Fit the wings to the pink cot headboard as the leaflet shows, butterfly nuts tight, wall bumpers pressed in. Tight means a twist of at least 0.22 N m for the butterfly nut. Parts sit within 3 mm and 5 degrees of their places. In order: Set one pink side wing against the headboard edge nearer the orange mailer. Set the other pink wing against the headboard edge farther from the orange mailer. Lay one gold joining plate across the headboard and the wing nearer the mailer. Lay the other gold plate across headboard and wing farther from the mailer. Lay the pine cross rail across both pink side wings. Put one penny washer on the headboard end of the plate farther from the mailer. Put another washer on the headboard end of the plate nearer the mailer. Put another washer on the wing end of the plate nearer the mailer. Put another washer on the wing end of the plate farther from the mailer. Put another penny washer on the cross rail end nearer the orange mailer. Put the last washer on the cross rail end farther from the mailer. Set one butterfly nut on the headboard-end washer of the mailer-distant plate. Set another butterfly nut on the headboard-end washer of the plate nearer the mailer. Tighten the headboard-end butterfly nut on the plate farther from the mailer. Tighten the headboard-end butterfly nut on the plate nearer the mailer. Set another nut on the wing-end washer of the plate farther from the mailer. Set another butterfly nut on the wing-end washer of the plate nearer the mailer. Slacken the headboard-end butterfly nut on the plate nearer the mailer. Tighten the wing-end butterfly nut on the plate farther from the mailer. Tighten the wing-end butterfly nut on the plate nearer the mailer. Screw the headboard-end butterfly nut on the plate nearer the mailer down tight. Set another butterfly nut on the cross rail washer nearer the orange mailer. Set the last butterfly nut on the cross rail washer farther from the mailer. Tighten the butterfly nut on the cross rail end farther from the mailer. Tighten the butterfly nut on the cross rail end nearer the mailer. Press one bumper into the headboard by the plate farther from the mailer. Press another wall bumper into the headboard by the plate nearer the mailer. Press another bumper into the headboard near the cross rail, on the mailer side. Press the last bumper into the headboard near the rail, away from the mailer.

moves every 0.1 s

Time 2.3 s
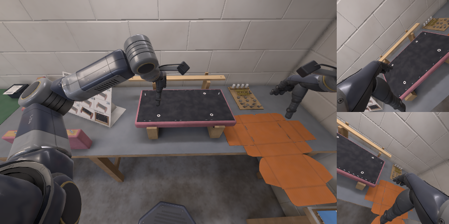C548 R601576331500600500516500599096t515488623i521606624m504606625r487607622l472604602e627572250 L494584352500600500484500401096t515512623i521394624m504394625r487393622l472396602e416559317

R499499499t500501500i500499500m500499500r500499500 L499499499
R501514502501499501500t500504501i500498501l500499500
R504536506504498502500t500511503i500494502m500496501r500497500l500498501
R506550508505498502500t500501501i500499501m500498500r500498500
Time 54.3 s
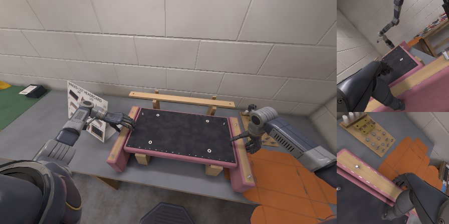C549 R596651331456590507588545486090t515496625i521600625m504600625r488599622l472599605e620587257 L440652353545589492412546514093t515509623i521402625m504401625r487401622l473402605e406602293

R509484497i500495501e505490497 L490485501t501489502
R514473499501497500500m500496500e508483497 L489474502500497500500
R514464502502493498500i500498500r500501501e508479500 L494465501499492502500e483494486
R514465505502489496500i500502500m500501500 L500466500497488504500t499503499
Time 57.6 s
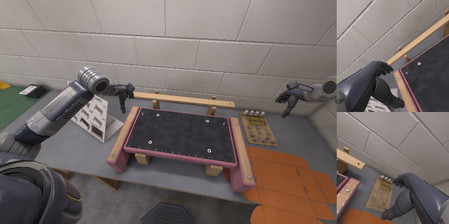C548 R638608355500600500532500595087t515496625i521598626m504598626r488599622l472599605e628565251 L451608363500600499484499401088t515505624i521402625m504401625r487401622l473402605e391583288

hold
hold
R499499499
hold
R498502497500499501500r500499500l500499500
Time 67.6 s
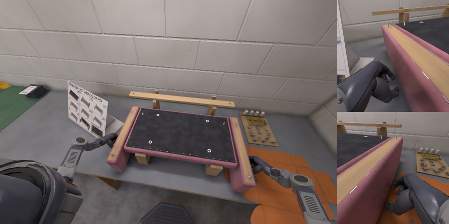C548 R609685312444582509516500599025t515519625i515575625m506544574r490540566l478539560e598618219 L424686347552585491484500401016t515475623i516432624m506456573r490460565l478461558e410621255

R497514499 L502512499
L500504499
L500500499
hold
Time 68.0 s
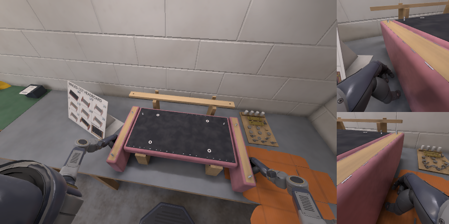C548 R608689312444582509516500599025t515519625i515575625m506544574r490540566l478539560e598619221 L425689347552585491484500401025t515481625i515426625m506456574r490460566l478461560e411622256

hold
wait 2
R501500500
hold
hold
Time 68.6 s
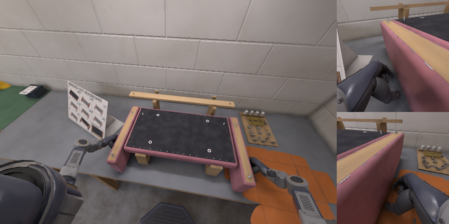C548 R608689313444583509516500599025t515519625i515575625m506544574r490540566l478539560e598619221 L425689347552585491484500401025t515481625i515426625m506456574r490460566l478461560e411622256

R500499499
R499499499 L501499499
R497499499
R496499500 L502500499
R496500500 L502500498
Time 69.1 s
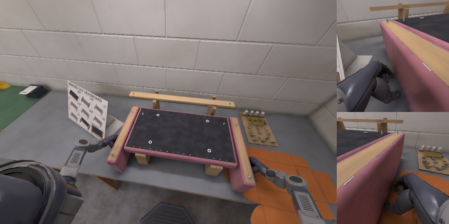C548 R608689313444583509516500599025t515519625i515575625m506544574r490540566l478539560e597619221 L425689347552585491484500401025t515481625i515426625m506456574r490460566l478461560e412622256

R496500500 L502500498
R497499500 L502499499
R498499499
hold
Rt501500499
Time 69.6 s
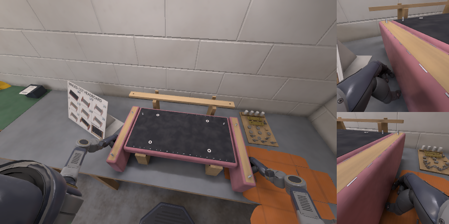C548 R606689313444583509516500599025t514519624i515575625m506544574r490540566l478539560e597619221 L426689347552585491484500401025t515481625i515426625m506456574r490460566l478461560e412622256

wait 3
Rt502501500
R498500499
Ri501499500
hold
Rt502501501
hold
R501499502
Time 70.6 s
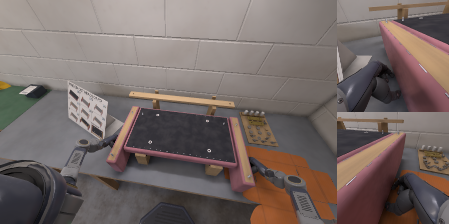C548 R606689313444583509516500599024t515519625i515575625m506544574r490540566l478539560e596619220 L426689347552585491484500401025t515481625i515426625m506456574r490460566l478461560e412622256

R504499506
R506499514t501500500
R506500522t499499500i499500500 L500500499
R505500527e513493526
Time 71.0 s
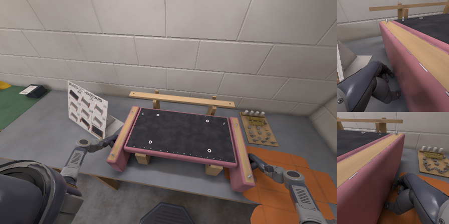C548 R608689319444582509516500599024t516520625i516574625m506544574r490540566l478539560e600618227 L426689347552585491484500401025t515481625i515426625m506456574r490460566l478461560e412622256

R504500527
R502499520
R499499510
R498499503
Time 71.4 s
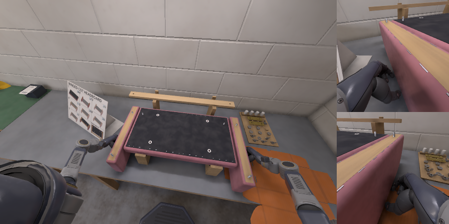C548 R609689328444582509516500599025t515519625i515574625m506544574r490540566l478539560e603616235 L426689347552585491484500401025t515481625i515426625m506456574r490460566l478461560e412622255

R497499500
R497499500
hold
hold
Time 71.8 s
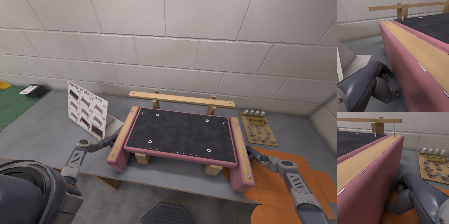C548 R609689329444583509516500599025t514519625i515574625m506544574r490540566l478539560e603616236 L426689347552585491484500401025t515481625i515426625m506456574r490460566l478461560e412622256

R498500499t501501499i501500500
hold
R498500499500499500500i501501500 L500500499
R498499499500497500500t501500500 L501500499
R497499500500496500500 L502499499
R497499500500496500500
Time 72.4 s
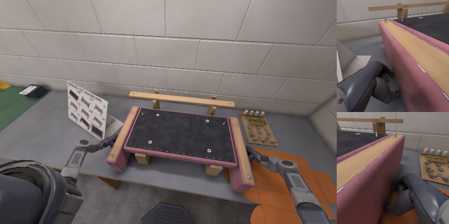C548 R609689329445583508513500599024t515519624i515574625m506544574r490540566l478539560e603616237 L427689347552585491484500401025t515481625i515426625m506456574r490460566l478461560e412623255

R497499500500497501500 L500500499
L500500499
hold
Li500499500
hold
R498499499
R499499499
